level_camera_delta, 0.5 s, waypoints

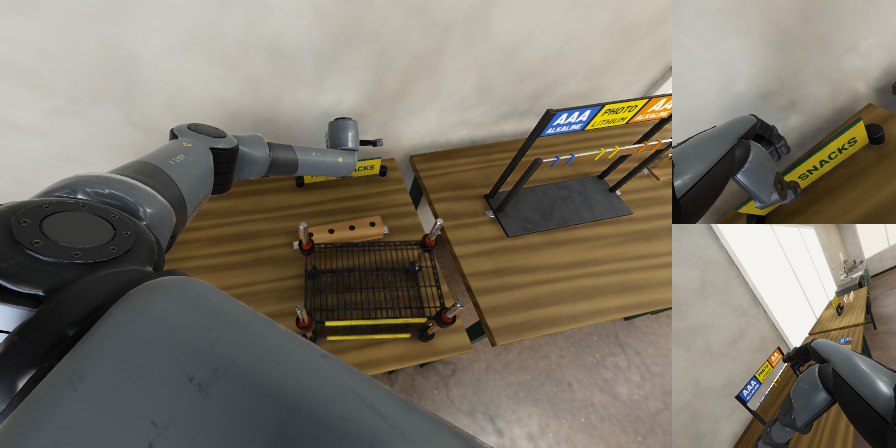R 582 259 95, -42 37 83, 89 -1 46, 96, tips 17 -13 122, 29 106 123, 6 107 125, -18 107 121. L 17 679 658, 0 100 3, 16 3 -99, 40, tips 17 -19 123, 26 -75 125, 6 -75 124, -13 -40 67. Base. Camera 781, 0 85 53, 100 0 0

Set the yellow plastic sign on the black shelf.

R501501500t500500500i500499501m500500500r500499501 L501532500500500500499t500499500i500499500m500500500r500500500 B500500501
